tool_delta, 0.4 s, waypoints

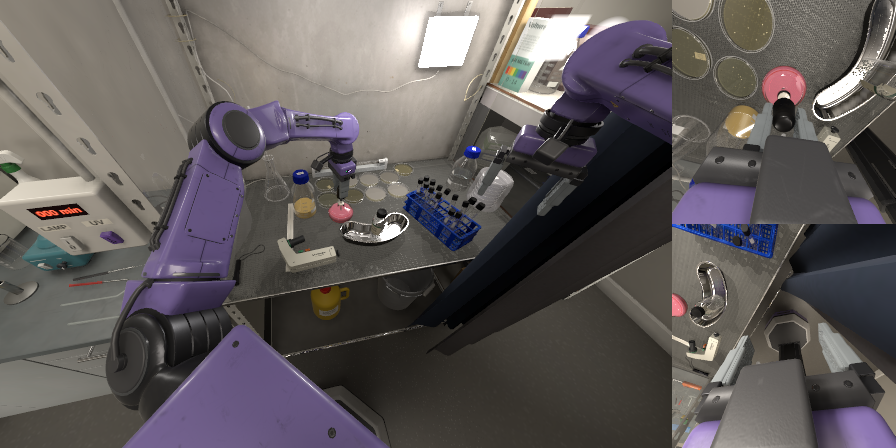R 344 287 333, 0 100 0, 83 0 -56, 94. L 16 485 595, 0 100 0, 44 0 -90, 33. Camera 616, 0 74 67, 100 0 0

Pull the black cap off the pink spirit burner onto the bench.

R500500500 L448520505500500500490
